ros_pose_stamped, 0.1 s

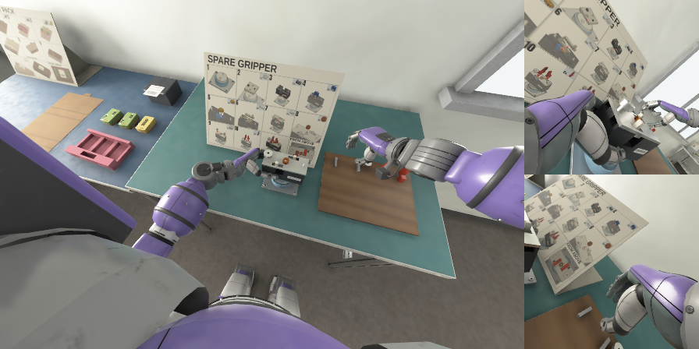R 477 -181 949, 22 5 -98, 85 48 21, 36, tips 15 21 124, 24 73 125, 6 72 125, -10 40 66. L 380 46 920, -3 -98 -19, -100 3 0, 50, tips 15 -14 124, 22 -79 126, 5 -79 125, -13 -79 122. Base. Head 15 61. Camera 84 17 1403, 47 13 -87, 26 -97 0
right_pose: {position: {x: 0.4775, y: -0.1815, z: 0.9492}, orientation: {x: 0.505, y: 0.856, z: 0.078, w: 0.079}}
right_gripper: {position: 0.0358}
right_thumb: {thumb_x: 0.0146, thumb_y: 0.0215, thumb_z: 0.1242}
right_index: {index_x: 0.0236, index_y: 0.0726, index_z: 0.1250}
right_middle: {middle_x: 0.0063, middle_y: 0.0719, middle_z: 0.1250}
right_ring: {ring_x: -0.0100, ring_y: 0.0403, ring_z: 0.0660}
left_pose: {position: {x: 0.3798, y: 0.0464, z: 0.9200}, orientation: {x: 0.536, y: -0.556, z: 0.442, w: 0.456}}
left_gripper: {position: 0.0499}
left_thumb: {thumb_x: 0.0154, thumb_y: -0.0140, thumb_z: 0.1242}
left_index: {index_x: 0.0221, index_y: -0.0787, index_z: 0.1257}
left_middle: {middle_x: 0.0048, middle_y: -0.0791, middle_z: 0.1248}
left_ring: {ring_x: -0.0131, ring_y: -0.0787, ring_z: 0.1216}
base: {forward: 0.0000, left: 0.0000, turn_left: 0.000}
head: {pan: 0.261, tilt: 1.065}

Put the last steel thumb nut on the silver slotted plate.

right_pose: {position: {x: 0.4942, y: -0.2245, z: 0.9349}, orientation: {x: 0.515, y: 0.856, z: 0.037, w: 0.034}}
right_thumb: {thumb_x: 0.0147, thumb_y: 0.0214, thumb_z: 0.1242}
right_ring: {ring_x: -0.0101, ring_y: 0.0407, ring_z: 0.0654}
left_pose: {position: {x: 0.3794, y: 0.0463, z: 0.9182}, orientation: {x: 0.536, y: -0.557, z: 0.441, w: 0.456}}
left_gripper: {position: 0.0354}
left_thumb: {thumb_x: 0.0161, thumb_y: -0.0503, thumb_z: 0.1142}
left_index: {index_x: 0.0211, index_y: -0.0577, index_z: 0.1215}
left_middle: {middle_x: 0.0049, middle_y: -0.0672, middle_z: 0.1214}
left_ring: {ring_x: -0.0130, ring_y: -0.0727, ring_z: 0.1207}
base: {forward: 0.0000, left: -0.0001, turn_left: 0.000}
